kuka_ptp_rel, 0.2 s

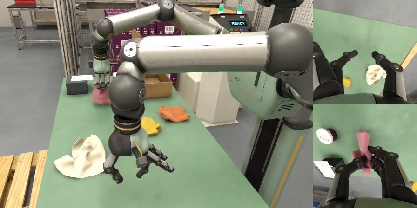R joints 122 21 -146 62 -72 37 33, 663 -373 121, 0 -17 -98, 2 98 -17, 0, tips 0 -3 141, 23 13 146, 0 11 150, -23 13 147. L joints 123 24 -132 69 -76 38 -47, 642 272 150, -1 0 -100, 100 8 -1, 34, tips 0 27 145, 23 -103 129, 0 -25 146, -23 -103 129. Torso joints 653. Base. Camera 708 689 587, -26 -84 -48, -96 27 4

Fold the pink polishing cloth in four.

R: PTP_REL {A1 -1.00, A2 -1.07, A3 1.32, A4 1.10, A5 -0.02, A6 -1.81, A7 2.58}
R: GRIP(0.2)
L: PTP_REL {A1 -0.03, A2 -0.09, A3 -0.01, A4 -0.08, A5 -0.02, A6 0.03, A7 0.00}
L: GRIP(34.5)
